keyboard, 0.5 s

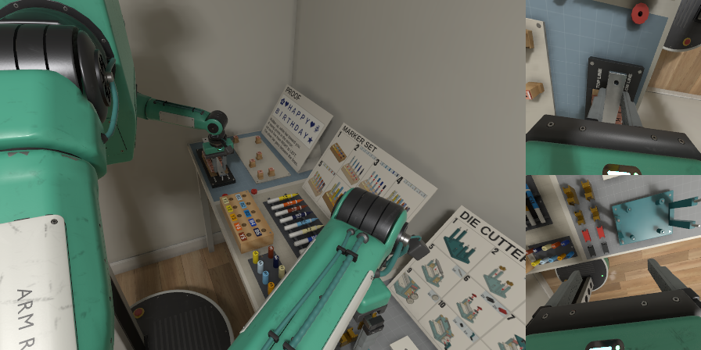R 135 473 263, 0 100 0, 34 0 -94, 110. L -168 684 981, -2 100 6, -92 0 -39, 25. Base. Camera 740, 1 59 81, 100 -1 0

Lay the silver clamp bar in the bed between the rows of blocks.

R> d1 L> d1 f6 w1 x25
